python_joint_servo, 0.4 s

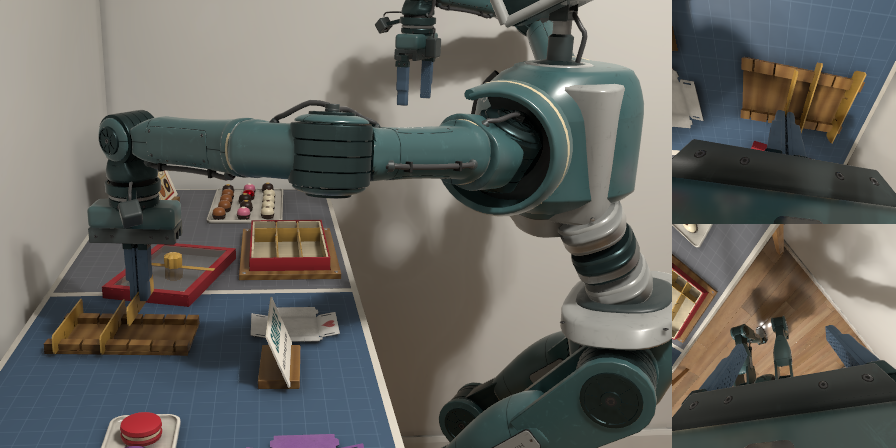R joints 141 53 -111 114 -55 98 -122, 352 -222 249, 0 0 -100, 0 -100 0, 110. L joints 117 74 -121 85 -82 86 -56, 445 494 65, 0 -1 -100, 90 43 -1, 1. Torso joints 257. Base. Camera -235 1248 467, 44 -85 -30, -89 -46 2
right.servo_j([2.462, 0.923, -1.932, 1.994, -0.951, 1.706, -2.126])
right.gripper.move(0.110)
left.servo_j([2.042, 1.285, -2.105, 1.479, -1.428, 1.506, -0.969])
left.gripper.move(0.001)
torso.move(0.257)
base.move(0.000, 0.000, 0.000)

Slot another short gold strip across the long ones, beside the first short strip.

right.servo_j([2.462, 0.924, -1.932, 1.995, -0.952, 1.705, -2.126])
left.servo_j([2.087, 1.214, -2.102, 1.676, -1.400, 1.510, -0.991])
left.gripper.move(0.000)
